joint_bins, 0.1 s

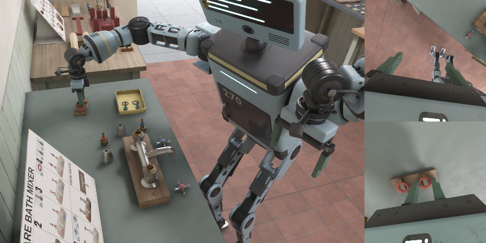R joints 114 70 -104 68 -84 76 -152, 496 -598 26, 0 1 -100, -51 -86 -1, 31. L joints 24 122 28 119 131 -95 39, 339 351 342, 0 0 -100, 0 -100 0, 110. Torso joints 423. Base. Camera 900 587 850, -51 -60 -62, -79 62 5

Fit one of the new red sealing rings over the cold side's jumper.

132 130 130 131 126 134 130 65 128 128 128 128 128 128 128 255 128 128 128 128
